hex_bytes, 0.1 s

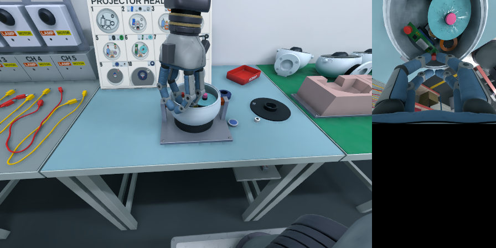R -16 213 299, -9 99 -13, 80 0 -60, 8, tips 19 -12 147, 18 12 146, -18 9 145, -18 -8 145. Base. Head -4 43. Camera 1071, 0 68 73, 100 0 0

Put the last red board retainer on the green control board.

80280080D800800800FFF800800800800800800800800800800800800800800800800800
